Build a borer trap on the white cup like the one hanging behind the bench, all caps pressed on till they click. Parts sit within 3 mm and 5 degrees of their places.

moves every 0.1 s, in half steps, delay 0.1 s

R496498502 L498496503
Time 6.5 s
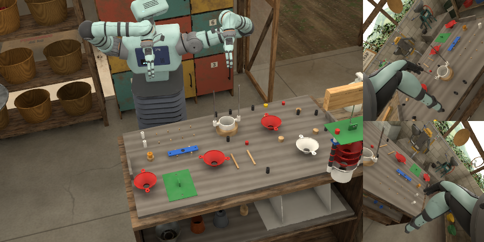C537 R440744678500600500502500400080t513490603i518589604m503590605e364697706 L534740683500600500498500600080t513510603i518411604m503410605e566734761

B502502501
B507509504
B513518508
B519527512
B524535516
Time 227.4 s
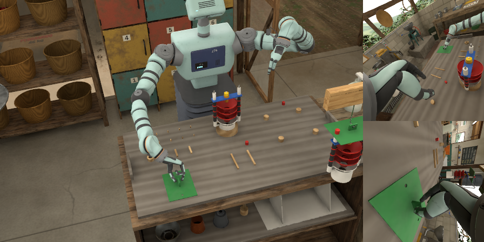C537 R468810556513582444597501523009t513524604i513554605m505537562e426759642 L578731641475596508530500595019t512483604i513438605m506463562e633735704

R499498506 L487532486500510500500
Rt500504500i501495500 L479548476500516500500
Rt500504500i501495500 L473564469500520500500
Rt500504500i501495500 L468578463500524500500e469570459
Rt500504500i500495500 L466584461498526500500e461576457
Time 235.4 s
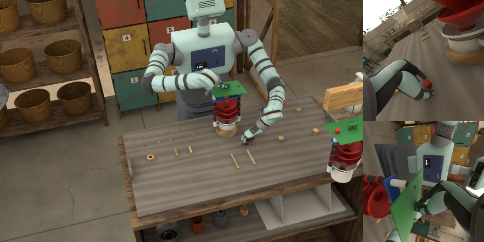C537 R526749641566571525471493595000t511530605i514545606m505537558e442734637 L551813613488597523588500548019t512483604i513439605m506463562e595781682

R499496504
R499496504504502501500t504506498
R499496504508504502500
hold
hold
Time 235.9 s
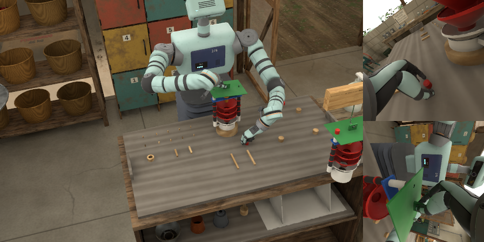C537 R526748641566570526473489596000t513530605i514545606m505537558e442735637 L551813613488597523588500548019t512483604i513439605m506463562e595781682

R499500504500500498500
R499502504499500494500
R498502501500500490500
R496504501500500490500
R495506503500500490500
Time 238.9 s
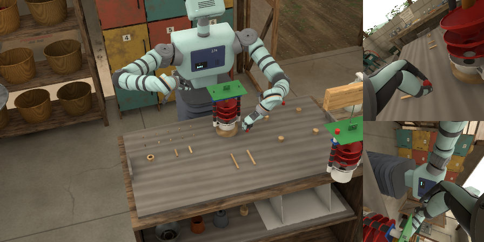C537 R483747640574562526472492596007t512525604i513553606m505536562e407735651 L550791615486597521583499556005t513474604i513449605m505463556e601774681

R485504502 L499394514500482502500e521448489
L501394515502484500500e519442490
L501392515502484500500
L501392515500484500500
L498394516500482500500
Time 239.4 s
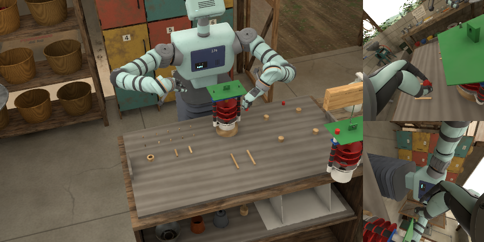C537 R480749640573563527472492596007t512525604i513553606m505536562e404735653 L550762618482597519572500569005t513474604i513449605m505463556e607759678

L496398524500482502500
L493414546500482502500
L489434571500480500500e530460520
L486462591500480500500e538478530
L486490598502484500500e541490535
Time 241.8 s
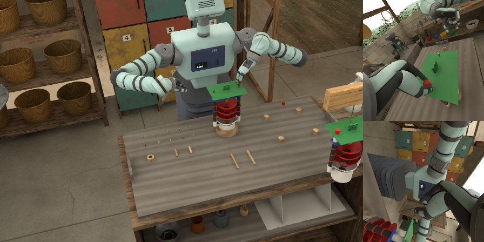C537 R480749640573563527472492596007t512525604i513553606m505536562e404735653 L544747645477596514552500585005t513474604i513449605m505463556e621745688

L501506504
L501508502
L501510502
L501510502t501495499
L501506502
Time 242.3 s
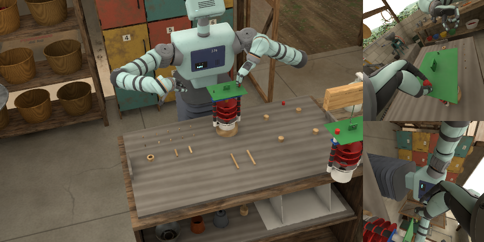C537 R480749640573563527472492596007t512525604i513553606m505536562e404735653 L544749645477596514552500585005t513474604i513449605m505463556e622747688

L500502502
hold
L501498502
hold
hold
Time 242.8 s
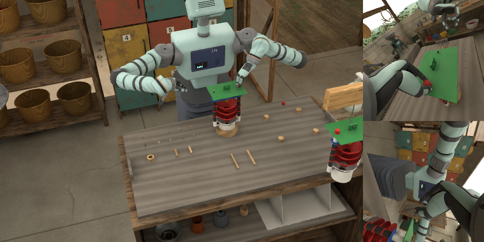C537 R480749640573563527472492596007t512525604i513553606m505536562e404735653 L544750645477596514552500585005t513474604i513449605m505463556e622748689

Lt500496499i500504499
Lt500499500i500501500
Lt500501500i500499500
Lt500502500i500499500
Lt500502500i500498500
Lt500502500i500497500
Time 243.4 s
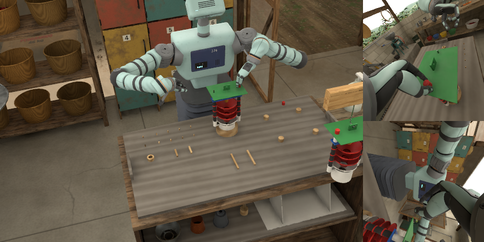C537 R480749640573563527472492596007t512525604i513553606m505536562e404735653 L544750645477596514552500585007t513475605i513448606m505463556e622748689

Lt500505500i500493500m500500501
Lm500501503
Lm500500504
Lm500500504
Lm500500502
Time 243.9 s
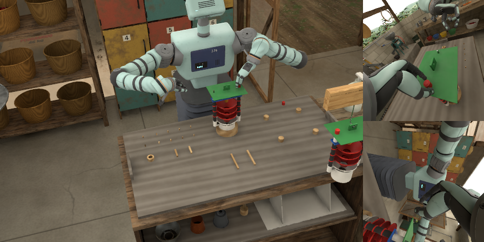C537 R480749640573563527472492596007t512525604i513553606m505536562e404735653 L544750645477596514552500585015t513480605i513442606m505464558e622748689

Lm500500502
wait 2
Lm500500501
L499494504
L499488504
L501484502
L501482502
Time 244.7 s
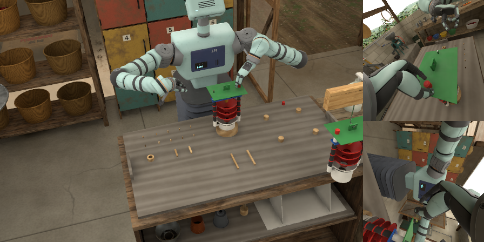C537 R480749640573563527472492596007t512525604i513553606m505536562e404735653 L544749645477596514552500585016t513481604i513440606m505464562e622747688

L502480507
L505482512
L508490516
L512496519e508502510
L512496517e506506508
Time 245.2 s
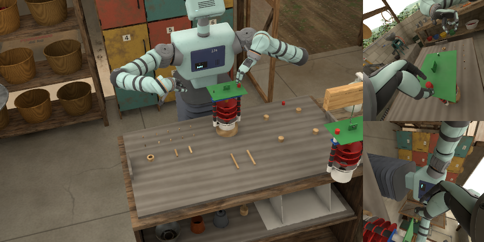C537 R480749640573563527472492596007t512525604i513553606m505536562e404735653 L545746647477596514552500585016t513481604i513440606m505464562e623744689

L509498515
L504498509
hold
hold
L501500502
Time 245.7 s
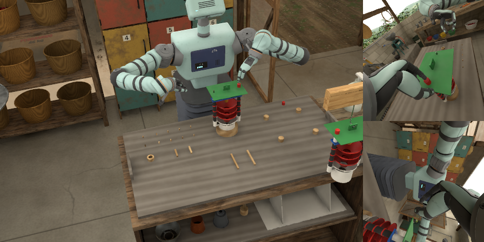C537 R480749640573563527472492596007t512525604i513553606m505536562e404735653 L547746650477596514552500585016t513481604i513440606m505464562e624745691

L501504504
L501506504
L501506502
L500510502
L500512502500500498500i499499500
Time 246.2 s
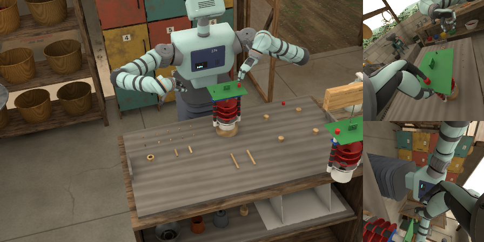C537 R480749641573563527472492596007t512525604i513553606m505536562e404735653 L547747650477596513552501585016t513481604i513441605m505464562e625745692

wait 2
Li499496501
hold
Lt500502500i499494501
L499502504i500493501
L500494502t500501500i500493501
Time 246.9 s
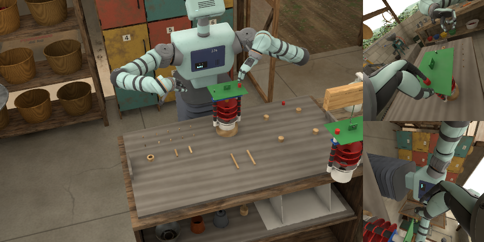C537 R480749641573563527472492596007t512525604i513553606m505536562e404735653 L547747650477597512552501585015t513481605i513442605m506464562e625746692

L502486500i500494501
L505480503i500498500
L518480511500502500500i500502500
L533490516500506500500i500503499
L553520528500512500500e529536542
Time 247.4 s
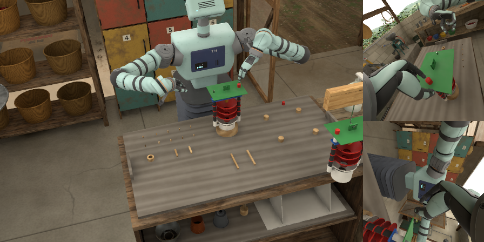C537 R480749640573563527472492596007t512525604i513553606m505536562e404735653 L549744650478597514553500585020t513482604i513436606m505464562e626743693

L569548538500516500500e536560562
L574560543500516500500i500501500e537564577
L574562543500516500500e531560582
L574562543500516498500e525556582
L572564543502516499500e517552582
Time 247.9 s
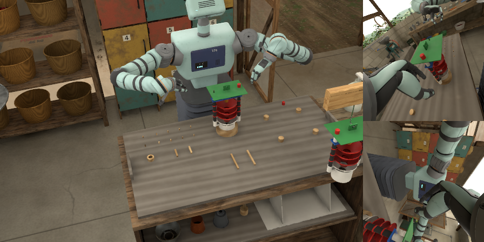C537 R480748640573563527472492596007t512525604i513553606m505536562e404735653 L566756659479597516563501577018t513482604i513439605m506464562e635756711

L570564542502518499500e509550579
R500498502 L570564542500518498500e504546577
L572566542500516498500e498544574
L570566540500516498500
L568568540500516498500
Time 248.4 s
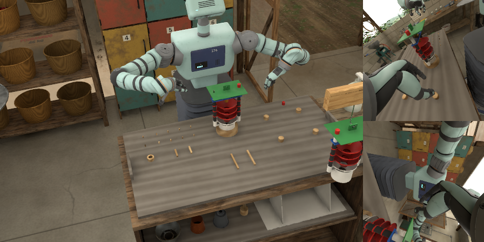C537 R480749640573563527472492596007t512525604i513553606m505536562e404735653 L584772669482597518573501568018t513482605i513439605m506464562e637770733

L565570539500516498500
L563574538500518498500e483536545
L559576535500518498500e481536536
L551568529500514498500e483528529
L541558525502512499500e487520519
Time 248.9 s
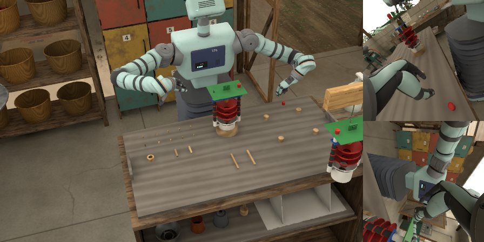C537 R480749641573563527472492596007t512525604i513553606m505536562e404735653 L603792680485597521583501556018t513482605i513439605m506464562e633780749

L530542520500510498500
L519526513500506498500
L508510508
L501502504
L498498501500500498500
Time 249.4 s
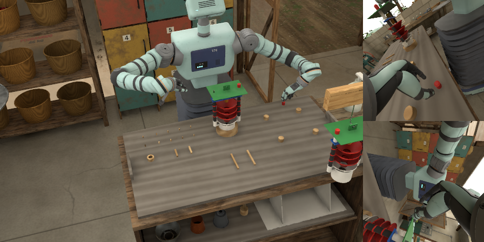C537 R480749641573563527472492596007t512525604i513553606m505536562e404735653 L612805685487597522588501548018t513482605i513439605m506464562e631784753

hold
L500498502
L497504505
L492510508
L489516510
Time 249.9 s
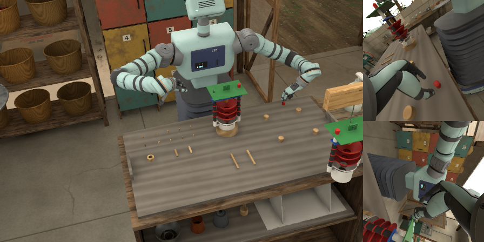C537 R480749640573563527472492596007t512525604i513553606m505536562e404735653 L612805685488597523588500548018t513482605i513439605m506464562e630784753

L489520512
L491520512
L493518513
L496512509
L496506507
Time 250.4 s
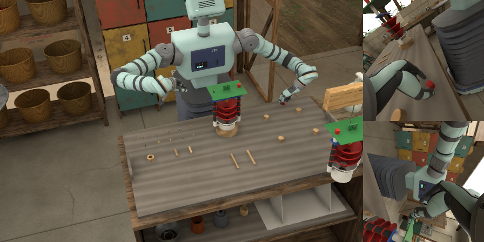C537 R480749641573563527472492596007t512525604i513553606m505536562e404735653 L610811688488597523588500548018t513482605i513439605m506464562e627788756

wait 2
L500498502
hold
Lt500497500i500502500
Lt500492500i500508500
Lt500489500i500511500
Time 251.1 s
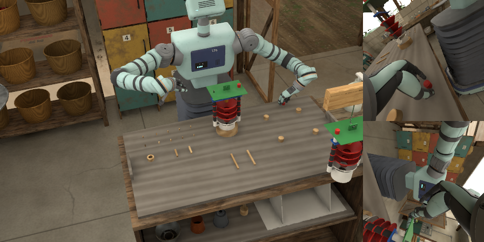C537 R480749640573563527472492596007t512525604i513553606m505536562e404735653 L609813689488597523588500548017t513481605i513440605m506464562e627789757

Lt500498500i500502500
Lt501494499i501505499m500500498
Lt500498499i500503499m499500500
Lt500495499i500506499m500500498
Lm500500497
